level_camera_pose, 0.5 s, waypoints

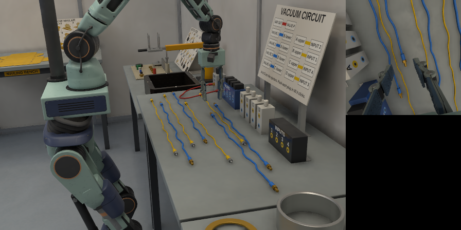R 133 468 1513, 0 100 0, -99 0 -16, 49. Base. Camera 564, -2 34 94, 100 5 0
R533617628500600500401500484049 B500500500

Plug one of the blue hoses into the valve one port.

R533620627500600499402500482022
